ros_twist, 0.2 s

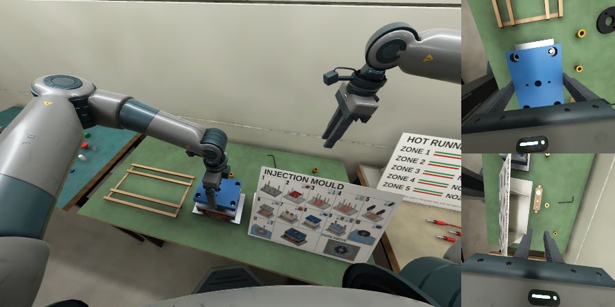R 473 -364 1198, 0 0 -100, 94 -33 0, 30. L 438 8 990, 0 0 -100, 94 -33 0, 120. Base. Camera 136 -10 1543, 67 -6 -74, -10 -100 0

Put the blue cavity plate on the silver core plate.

right_twist: {linear: {x: 0.000, y: 0.000, z: 0.000}, angular: {x: 0.00, y: 0.00, z: 0.00}}
right_gripper: {position: 0.030}
left_twist: {linear: {x: 0.000, y: -0.001, z: -0.070}, angular: {x: 0.00, y: 0.00, z: 0.00}}
left_gripper: {position: 0.110}
cmd_vel: {linear: {x: 0.000, y: 0.000}, angular: {z: 0.00}}
